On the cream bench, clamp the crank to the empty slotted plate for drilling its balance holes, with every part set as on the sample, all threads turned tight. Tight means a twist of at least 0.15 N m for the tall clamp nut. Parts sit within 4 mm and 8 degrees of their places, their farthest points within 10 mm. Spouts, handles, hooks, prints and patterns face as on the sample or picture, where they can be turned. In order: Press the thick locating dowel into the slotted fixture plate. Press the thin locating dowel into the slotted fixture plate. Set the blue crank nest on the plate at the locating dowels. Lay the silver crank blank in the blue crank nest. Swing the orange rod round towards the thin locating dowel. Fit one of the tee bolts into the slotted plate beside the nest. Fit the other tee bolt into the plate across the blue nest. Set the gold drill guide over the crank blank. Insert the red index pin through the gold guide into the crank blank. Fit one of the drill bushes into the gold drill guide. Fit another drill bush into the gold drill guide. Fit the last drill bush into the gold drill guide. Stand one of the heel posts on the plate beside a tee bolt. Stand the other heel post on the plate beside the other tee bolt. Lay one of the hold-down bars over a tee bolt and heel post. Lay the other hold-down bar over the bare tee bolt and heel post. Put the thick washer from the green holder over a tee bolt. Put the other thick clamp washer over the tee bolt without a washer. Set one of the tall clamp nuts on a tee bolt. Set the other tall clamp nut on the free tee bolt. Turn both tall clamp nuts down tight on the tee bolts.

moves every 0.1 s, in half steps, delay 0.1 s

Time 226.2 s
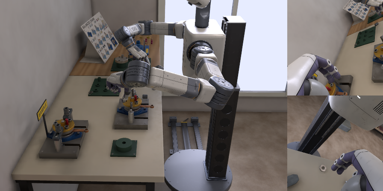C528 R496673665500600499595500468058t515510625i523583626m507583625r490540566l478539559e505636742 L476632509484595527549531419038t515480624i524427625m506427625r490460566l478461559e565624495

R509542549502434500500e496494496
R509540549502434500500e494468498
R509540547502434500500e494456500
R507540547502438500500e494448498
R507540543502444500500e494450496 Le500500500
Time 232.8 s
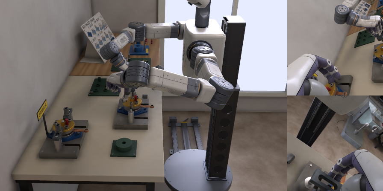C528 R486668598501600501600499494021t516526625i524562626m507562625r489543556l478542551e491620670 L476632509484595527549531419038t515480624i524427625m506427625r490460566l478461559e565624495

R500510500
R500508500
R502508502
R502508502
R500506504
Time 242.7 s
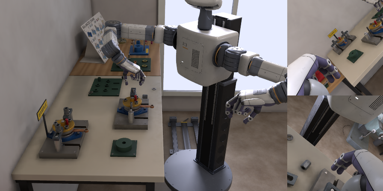C528 R486670617501600500600499505057t515511625i524583625m507584625r490540566l479539559e458622692 L578632467471595511589531466038t515480624i524427625m506427625r490460566l478461559e656624511

R498546586500482500500e521514572
R497568572500486500500 Le498504500
R498578554500490500500
R499576542502492500500
R500558526
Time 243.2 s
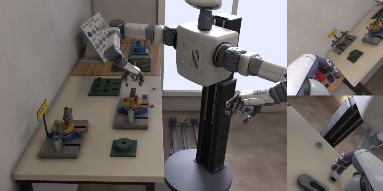C528 R486686634500600500599500517058t515510625i524583625m507584625r490540566l479539559e463627706 L578632467471595511589531466038t515480624i524427625m506427625r490460566l478461559e656625511

R499532512
hold
hold
R500500500
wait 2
R500510498498498500500t500505500i500495500m500495500
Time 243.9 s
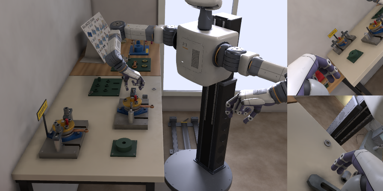C528 R486690636500600500598500517058t515510625i524583625m507584625r490540566l479539559e463628706 L578632467471595511589531466038t515480624i524427625m506427625r490460566l478461559e656625511

R500522498
R500532498t500505500i500495500m500495500
R498536498t500504500i500495500m500495500
R500528498t500504500i500495500m500495500
R500516500t500504500i500495500m500495500
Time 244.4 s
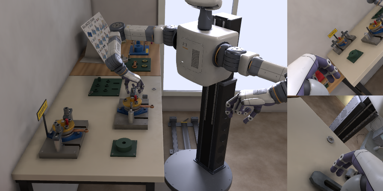C528 R486698635500600500598500518043t515517625i524575626m507576626r490540566l479539559e463631705 L578632467471595511589531466038t515480624i524427625m506427625r490460566l478461559e656625511

R500506500t500504500i500494500m500494500
Rt499505500i500494500m500494500
R500502500i500494500m500494500
Rt500506500i500494500m500494500
Rt500507500i500494500m500494500
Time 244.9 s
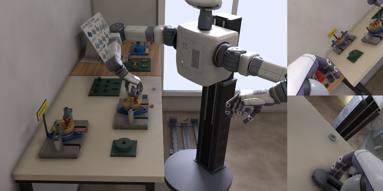C528 R485698635500600499598500518032t515520625i524567626m507568626r490540566l479539559e463631705 L578632467471595511589531466038t515480624i524427625m506427625r490460566l478461559e656625511

Ri499500500m500494500
Rt500508499m500494499
Rt500506499m500499499
Rt500510498i500494499m499497498
Rt501516496i500490498m499494497r500500497l500500497
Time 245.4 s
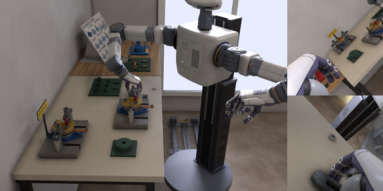C528 R485698635500600499598501518025t515525625i523566626m507563626r490540566l479539559e463631705 L578632467471595511589531466038t515480624i524427625m506427625r490460566l478461559e656625511

Rt501520494i499489497m499490496l501500497
Rr500500497
Rr500500497l501501497
hold
Rr500500497
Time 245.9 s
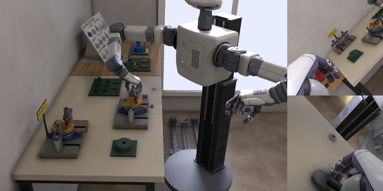C528 R485698635500600499598500518021t515526624i524562625m506562625r490540561l479540555e463632705 L578632467471595511589531466038t515480624i524427625m506427625r490460566l478461559e656625511

R502498500r500501497l500500498
R502494500
R500480498r500501498l500500498
R498460494
R499436486r499501498l500501499
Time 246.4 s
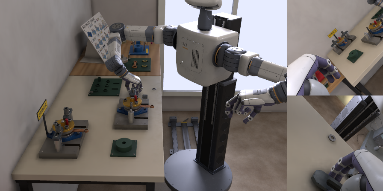C528 R486696635500600499598500518021t515526624i523562625m506562625r490541558l479540552e463630705 L578632467471595511589531466038t515480624i524427625m506427625r490460566l478461559e656625511

R500414476500502500500e491466485
R500400466
R501394462500504500500r500501499l500501499
R499404452502504500500
R500424440502506500500
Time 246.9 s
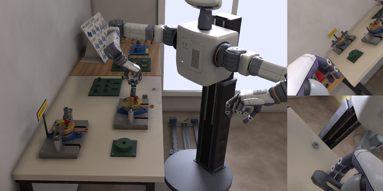C528 R485670626500600499599500516021t515526624i523562625m506562625r490543556l478542551e460622699 L578632467471595511589531466038t515480624i524427625m506427625r490460566l478461559e656624511

R499450422500506498500e481474423
R499474402500508498500e482478411
R499492388500510500500e485486401
R500500384500510500500e489498391
R499500388500508500500e497496400
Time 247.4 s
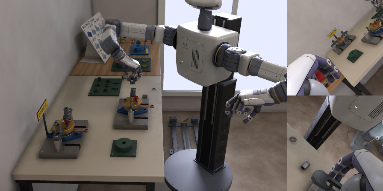C528 R485663604501600500600499509021t515526624i523562625m506562625r490543556l478542551e456618675 L578632467471595511589531466038t515480624i524427625m506427625r490460566l478461559e656624511

R499502388498508498500e503500396
R499502388498510498500e509502396
R499504388500510500500e517500399
R499508398500508500500e520504405
R500514412498508500500e521506421
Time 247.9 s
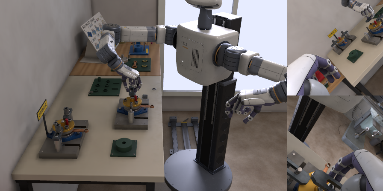C528 R485664573503600501600497501021t515526624i523562625m506562625r490543556l478542551e459618648 L578632467471595511589531466038t515480624i524427625m506427625r490460566l478461559e656624511

R498518438e518508447
R498520468
R499510488
hold
R500502500500502502500
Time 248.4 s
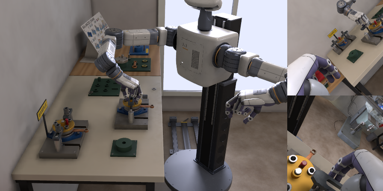C528 R485668564503600500600497499021t515526624i523562625m506562625r490543556l478542551e461620640 L578632467471595511589531466038t515480624i524427625m506427625r490460566l478461559e656625510

hold
hold
hold
R498500500
R498502500
R500506500
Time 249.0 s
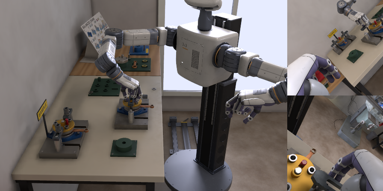C528 R485668563502600500600498498021t515526624i523562625m506562625r490543556l478542551e461620640 L578632467471595511589531466038t515480624i524427625m506427625r490460566l478461559e656625511

R500508500
R500510500
R500510500
R500508498
R500506496i499490497m500491497
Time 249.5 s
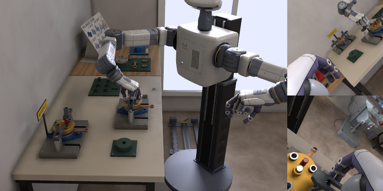C528 R485671563502600500600498498021t515526624i523562625m506562625r490543556l478542551e461621640 L578632467471595511589531466038t515480624i524427625m506427625r490460566l478461559e656625511

R500506496
R500506496
R500506496
R500506498
R500508498
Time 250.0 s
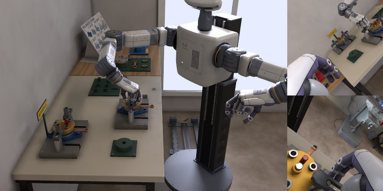C528 R485672562502600500600498498021t515526624i524562625m507562626r490543556l478542551e462622639 L578632467471595511589531466038t515480624i524427625m506427625r490460566l478461559e656625511

R500508500
R500510500
R500510500
R500510500
R500508500t503518495i498490497
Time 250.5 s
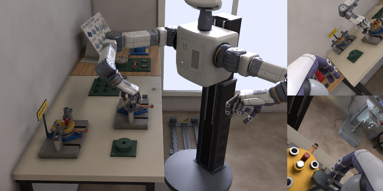C528 R485675562502600500600498498021t515526624i524562625m507562626r490543556l478542551e462624639 L578632467471595511589531466038t515480624i524427625m506427625r490460566l478461559e656625511

R500510500
R500510500
hold
hold
Rt501514497i499492498m500493498
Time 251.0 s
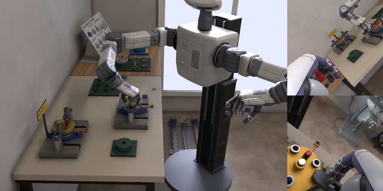C528 R485677562502600500600498498021t516526625i524562625m507562626r490543556l478542551e462625639 L578632467471595511589531466038t515480624i524427625m506427625r490460566l478461559e656625511

R500500500t500505499i500497499m500498499
Rt500499500i500501500m500501500
Rt500497500i500503500m500503500
R500500500t500495500i500505500m500505500
R500496500t500491499i500512499m500513499r500500503l500498504
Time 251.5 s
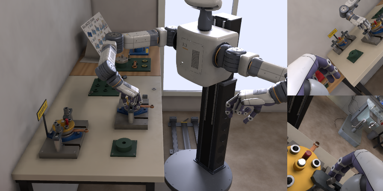C528 R485677562502600500600498498027t516523625i524565626m507565626r490543556l478542551e462625639 L578632467471595511589531466038t515480624i524427625m506427625r490460566l478461559e656625511

R500486500t500495500i500509500m499510500r500499504l500499503
R500478500t500499500m499506500r500498507l501498506
R500476500r500499504l501500503e500484500
R500480500r500501504l500500503e500484500
R500488500t499501500r500500502l500500502
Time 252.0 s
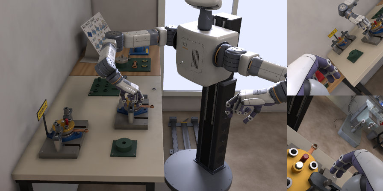C528 R485672562502600500600498498041t516519625i524575626m506575626r490541563l478540557e462622639 L578632467471595511589531466038t515480624i524427625m506427625r490460566l478461559e656624511

R500496500r500500502
hold
Rr500499501l501500501
Rr500499501
Rt500499500i499501500m500499499
Rt500492501i498509501m500490495
Rt500481501i495520501m499477480
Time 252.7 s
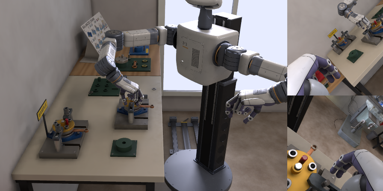C528 R485672562502600500600498498042t515518625i523577626m506572624r490540565l479540559e462622639 L578632467471595511589531466038t515480624i524427625m506427625r490460566l478461559e656624511

Rt500474499i495526499m500472461
Rt500476498i494521497m501481457r500500501
Ri496511497m501493473l500499501
Rt500493499m500499489
Rm500500496
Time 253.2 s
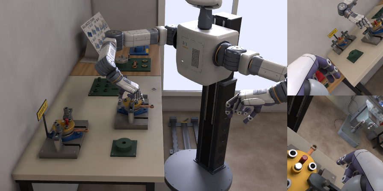C528 R485672562502600500600498498072t515488623i516605624m506544576r490540566l479539560e462622639 L578632467471595511589531466038t515480624i524427625m506427625r490460566l478461559e656624511

hold
hold
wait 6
R489498515500504500500t500504501i499498500
R476496532500510500500t500516501i499489501
R454490561500518500500t500517498i499487501e477490577
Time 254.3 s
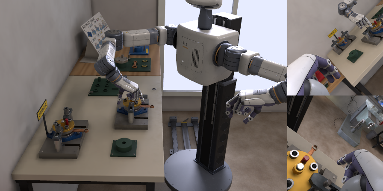C528 R482671565502600500600498495064t515493624i515601625m506544574r490540566l479539560e460622643 L578632467471595511589531466038t515480624i524427625m506427625r490460566l478461559e656624511

R436488582500522500500t500514495i500485494e475488601
R425486597500526500500t500511489i500486488e476494613
R423486603500526500500t501511485i501487483e484496617 Le502496500
R423492603500526500500t502512488i502490489e493498612
R423496601500526500500t500504495i500499499e501500606
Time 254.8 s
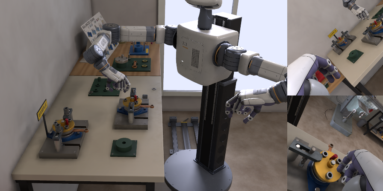C528 R464668589502600499596498473029t516516609i516577609m506544574r490540566l479539560e456620671 L578632468471595511589531466038t515480624i524427625m506427625r490460566l478461559e656624511

R421498601502528502500t500503498i500500501m500500499r500500499l500501499e507500601
R423502601502528502500t500504499i500498498m500499500r500500499e512502593
R425506599502526500500i501498497r499500500e516506585
R427514595500524500500i500499498m500500501r500500501e517508573
R432532590500524500500t500499499i500498499
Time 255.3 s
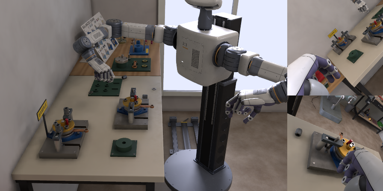C528 R443670617501600499586499449022t516522607i516575608m506543574r490540566l478540559e459621695 L578632467471595511589531466038t515480624i524427625m506427625r490460566l478461559e656625511

R434552586502522500500t500502499i501494498m500500498r500500498l501500499
R436568584502522500500t500505498i501491497m500500497r500500497l501500497
R437574580502522502500t500501501i500499501m500500501r500500501l500499501
R443574572502520502500m500500502r500500502l500500502e510516527
R454568561500516502500t500497501l500500502
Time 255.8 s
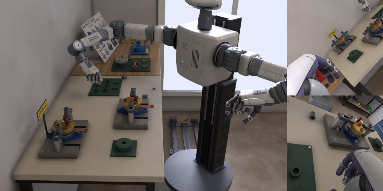C528 R429686636501600500576499435018t516523606i517571607m506543574r490540566l479539559e463627706 L578632467471595511589531466038t515480624i524427625m506427625r490460566l478461559e656625511

R469548538500510502500
R487530519
R496512504
hold
hold
